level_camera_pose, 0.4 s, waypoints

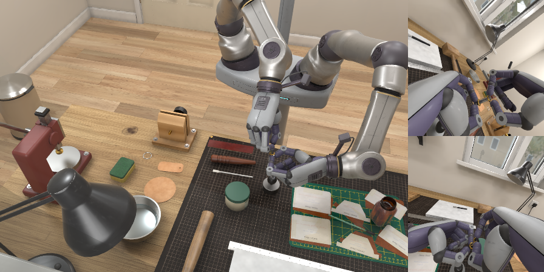R 163 728 665, 20 94 -26, -56 -11 -82, 0, tips 17 37 113, 24 61 114, 5 33 88, -11 29 79. L 160 756 671, -74 9 67, 65 -17 74, 0, tips 16 -40 114, 24 -60 115, 5 -32 79, -11 -28 71. Camera 900, -1 71 70, 100 2 0
R541682416520594474444489418000t500500500i500500500m500500500r500500500 L540689418426509567565483574000t500500500i500500500m500500500r500500500

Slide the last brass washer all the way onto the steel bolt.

R541683416520594474444489418000t500501499i500496498 Lt501493493i499507496m500499500
